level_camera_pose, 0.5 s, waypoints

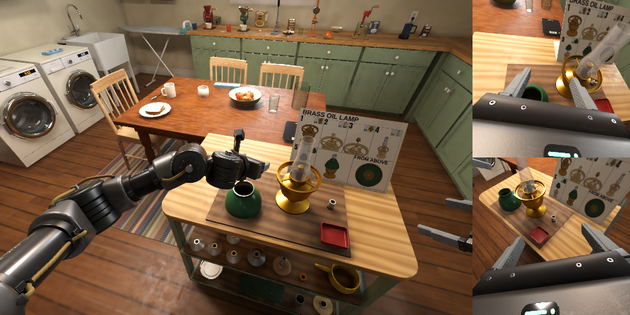R 479 438 296, -38 54 75, 84 -14 53, 110. L 59 463 520, 43 52 74, 86 0 -50, 75. Camera 724, 0 65 76, 100 0 0
R620610324462554575584486553110 L515616380543552574586500450075

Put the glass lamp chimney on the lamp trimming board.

R620609324 L540598381550553569581500442075
